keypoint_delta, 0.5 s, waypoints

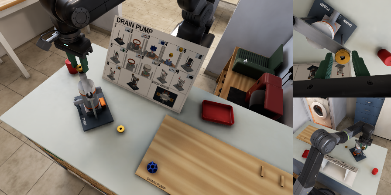R -204 440 450, 0 100 0, -90 0 43, 38. Base. Camera 646, 7 80 59, 100 -9 0

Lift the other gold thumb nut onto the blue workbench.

R500500500485499508516499493 B500500500
